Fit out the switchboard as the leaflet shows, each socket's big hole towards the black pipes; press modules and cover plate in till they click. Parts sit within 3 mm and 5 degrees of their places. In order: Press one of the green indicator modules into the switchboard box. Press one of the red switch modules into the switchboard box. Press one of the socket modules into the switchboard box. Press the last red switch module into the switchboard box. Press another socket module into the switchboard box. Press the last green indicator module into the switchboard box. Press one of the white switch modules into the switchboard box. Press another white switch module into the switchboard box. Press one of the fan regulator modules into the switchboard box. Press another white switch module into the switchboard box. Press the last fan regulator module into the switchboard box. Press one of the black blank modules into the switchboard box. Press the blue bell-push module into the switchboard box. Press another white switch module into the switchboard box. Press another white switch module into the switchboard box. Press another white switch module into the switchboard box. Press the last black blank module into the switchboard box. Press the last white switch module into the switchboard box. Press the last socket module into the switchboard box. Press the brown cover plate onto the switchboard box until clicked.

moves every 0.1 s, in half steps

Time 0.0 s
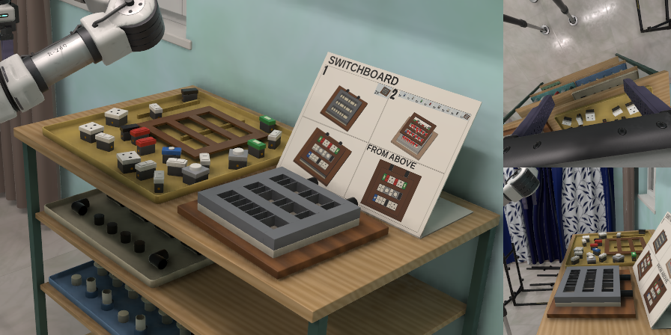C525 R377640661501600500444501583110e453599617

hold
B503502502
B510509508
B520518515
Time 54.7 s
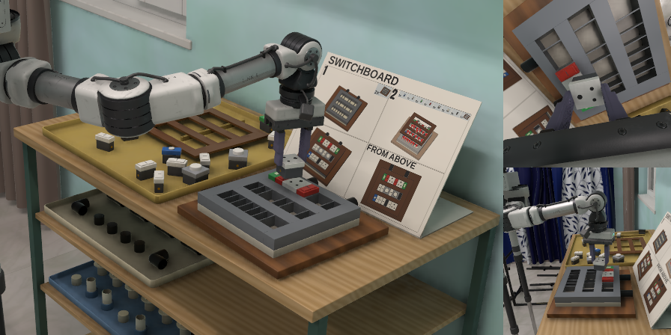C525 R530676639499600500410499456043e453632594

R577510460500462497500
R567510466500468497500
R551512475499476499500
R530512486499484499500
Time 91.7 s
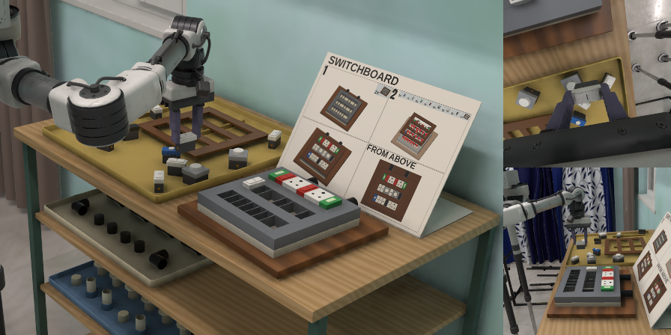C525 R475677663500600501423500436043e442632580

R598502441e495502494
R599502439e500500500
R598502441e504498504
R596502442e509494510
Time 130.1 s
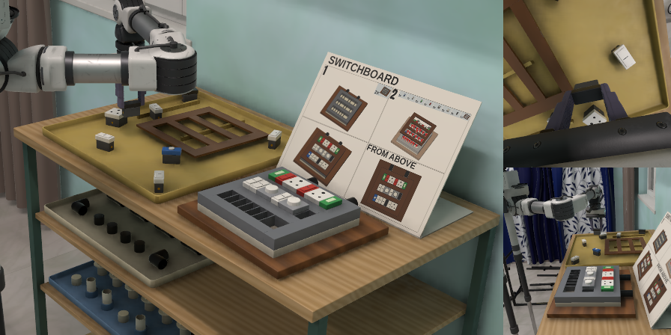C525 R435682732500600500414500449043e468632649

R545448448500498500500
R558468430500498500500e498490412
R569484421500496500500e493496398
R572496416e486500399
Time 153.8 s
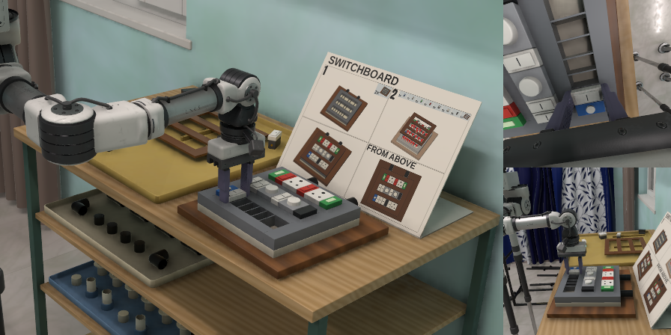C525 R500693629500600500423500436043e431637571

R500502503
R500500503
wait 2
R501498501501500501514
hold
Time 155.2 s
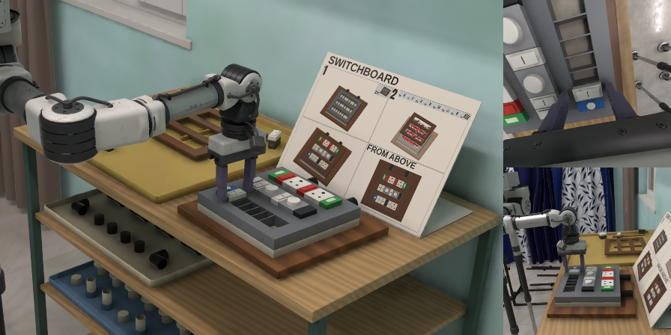C525 R500690629500600500423500436057e431636571

R478460523500508500500
R460468545501518501500e500480500
R442482564500524500500e504486502
R431490576500528500500
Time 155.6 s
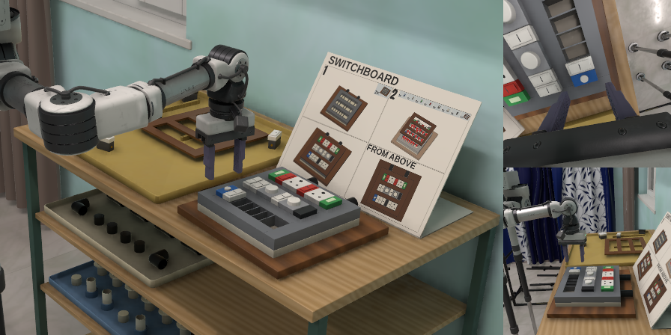C525 R492683638500600500416500445057e432632571

R427496580500532500500
R425500582501532501500
R427500583501532501500
R427500583501532501500
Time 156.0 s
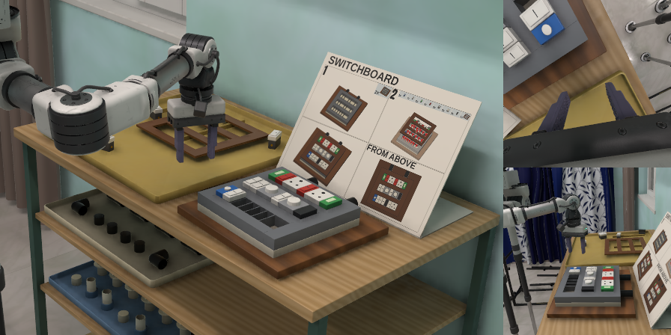C525 R477683655500600500406500466057e436633575

R427500583500532500500
R425500582500532500500e542472543
R425500582501532501500e543462547
R425500582501532501500
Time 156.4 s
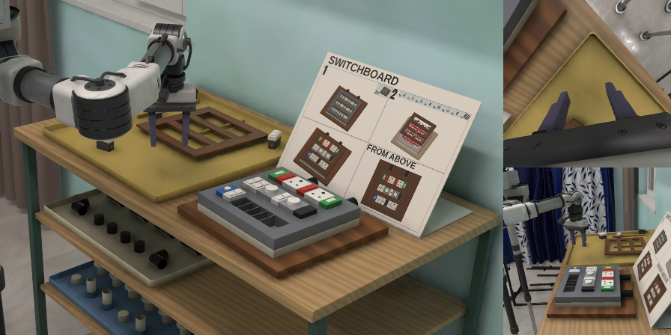C525 R461683672501600500401501488057e445629584

R425500584501532501500
R425498584501534501500
R425500582501534501500e551482586
R425500582501532501500
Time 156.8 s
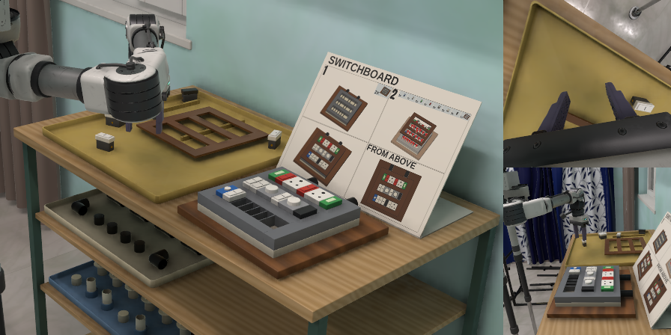C525 R445683689500600500401500512057e456626600

R424500583501532501500
R424502583501532501500
R427508580500532500500
R431516576500530500500e524492619
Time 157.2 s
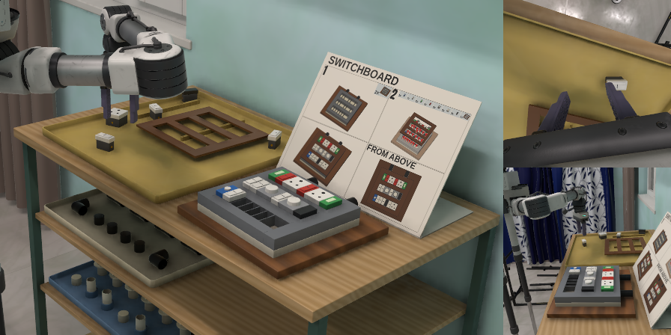C525 R430683706501600500406501535057e465624624

R442526564501526501500e515500597
R458536546501522501500e508510571
R475540526501518501500
R490532512501512501500
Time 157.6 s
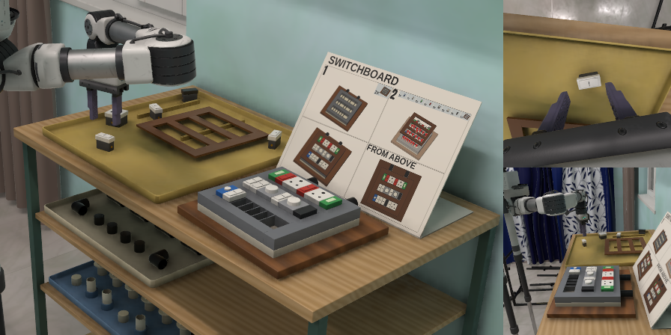C525 R421690716500600500413500550057e467625640

R497520503500506500500
hold
hold
hold
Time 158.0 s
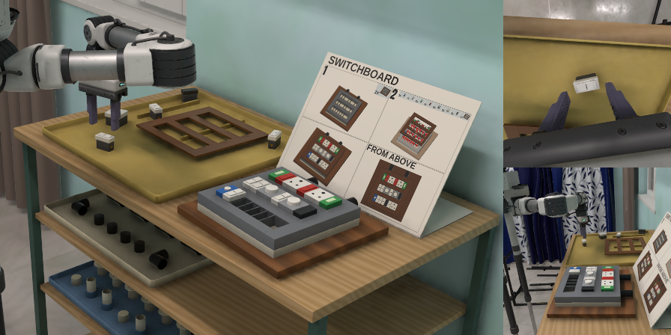C525 R420693717500600500415500552057e468626641

R501508499
R501516499
R501528499
R500536500
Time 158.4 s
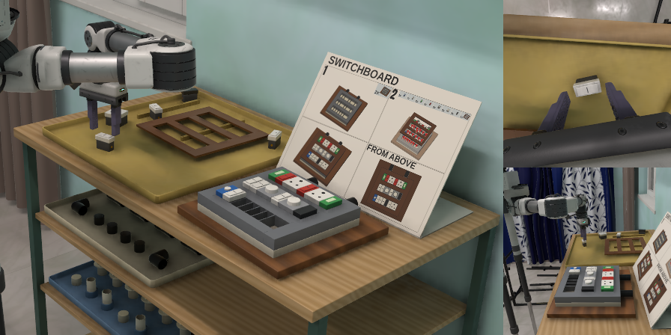C525 R420697717500600500415500552057e468628641

R500532500
R500522500
hold
hold
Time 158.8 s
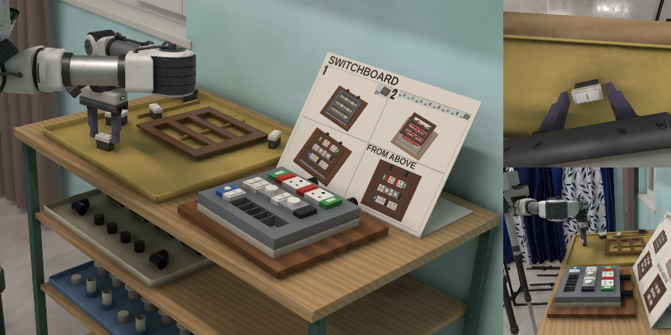C525 R420701717500600500415500552057e468631641

R500500500
R500500500500500500460
R500500500500500500460
R500500500500500500460
R500500500500500500460
R500500500500500500490
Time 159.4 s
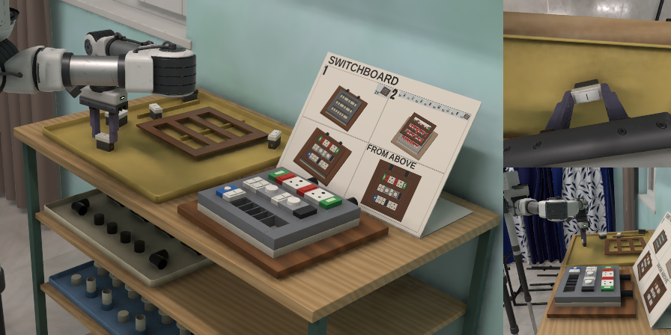C525 R420701717500600500415500552043e468631641

R500500500500500500490
R500496500500500500490
R500486500
R500468500e499478499
R500446500e499468496
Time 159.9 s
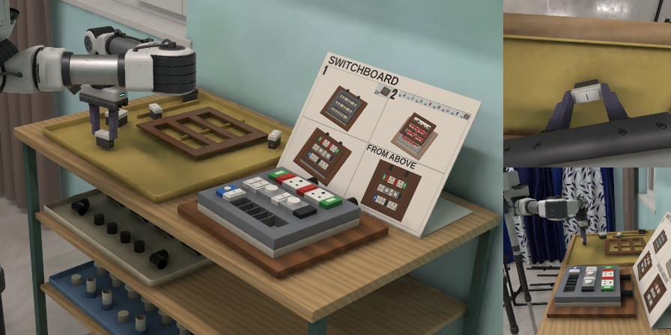C525 R420698717500600500415500552043e468629641

R504430496500498500500e498460486
R508426490500492500500
R519432477500486500500
R534446461500480500500
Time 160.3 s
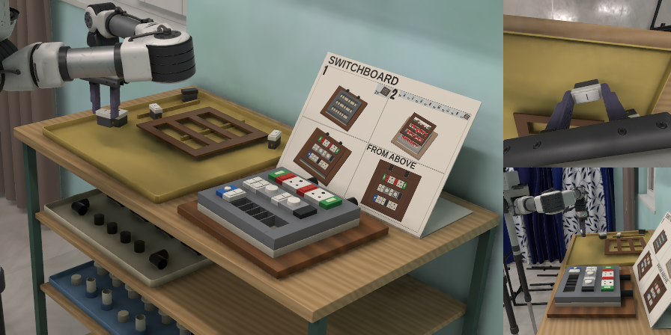C525 R422683714501600500412500547043e467622636

R554462443499476501500
R566478429499472501500e479506391
R573490420500472500500e468512385
R575496416499470499500e463518385
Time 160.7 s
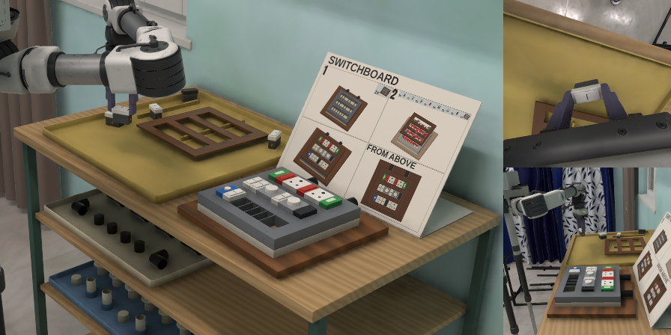C525 R435677701500600500404499530043e462623614

R577500416499470499500e457524393
R576502417499470499500e452520403
R576500417499468499500e449522408
R576500417500468500500e447518421
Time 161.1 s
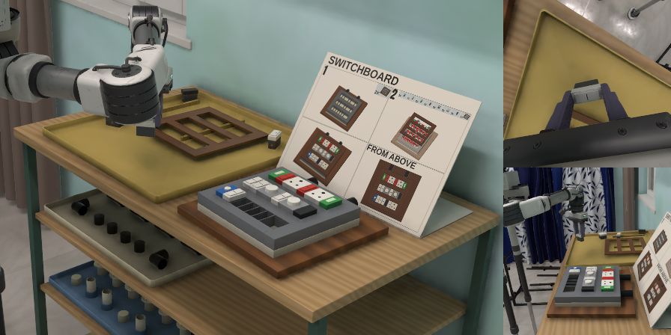C525 R451677683500600500400500508043e452628593

R575500416500470500500e447518430
R575502416499470499500e449516438
R576500417499468499500e454512450
R575500416499468499500e457512456
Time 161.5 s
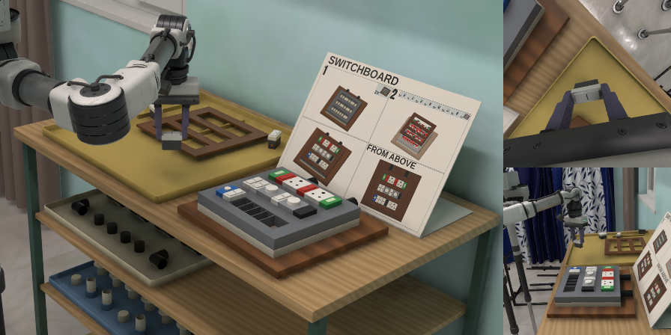C525 R466677666500600500401500485043e441631580

R575500416499470499500e461510463
R575502416499470499500e467508470
R575502418500468500500e474504478
R575500418500468500500e478502482
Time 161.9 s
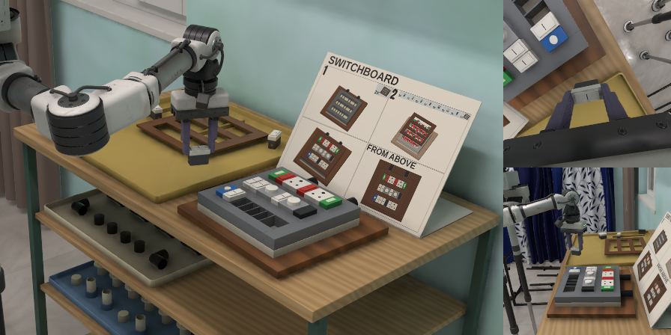C525 R482677648499600500407499463043e434633573

R575500418499470499500e485500487
R573502420499470499500e489500491
R567504425500472497500e494502497
R557508437500476497500e500502500
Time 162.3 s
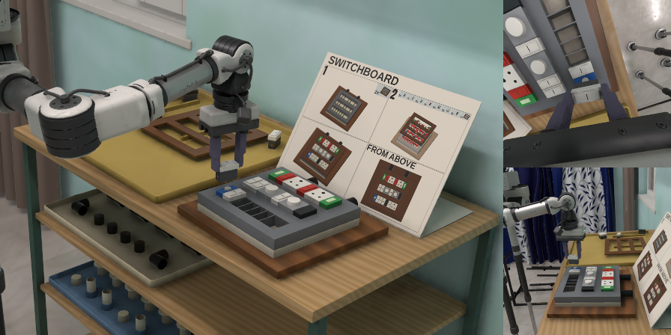C525 R497678631499600500417500444043e432634571

R542512457499482499500
R525514474500488500500
R513510488500492500500
hold
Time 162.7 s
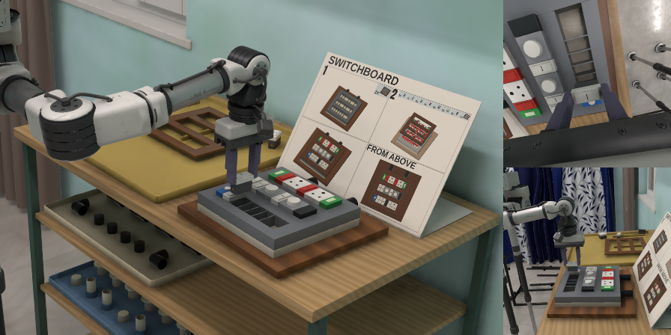C525 R504680625500600500423500436043e432635572

hold
R500500500
hold
R500504500
R499512501
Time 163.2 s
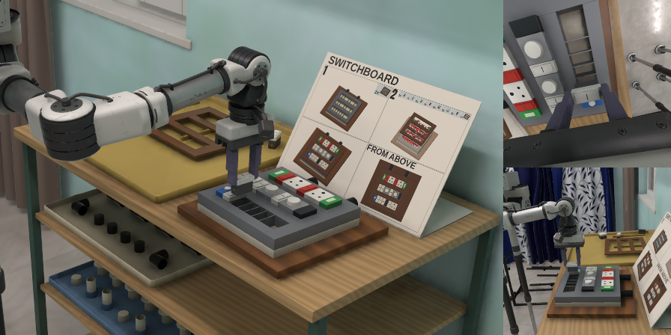C525 R504680624500600500423500436043e432635572

R498520504
R500524503
R500526500
R500528500
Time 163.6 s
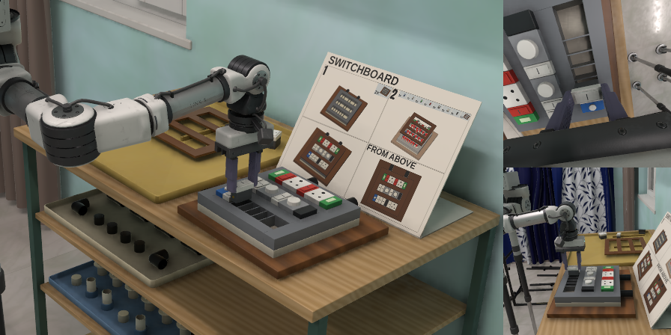C525 R504685625500600500423500436043e432638572

R500532500
R500534500
R499536501500500500500e496512498
R499538501
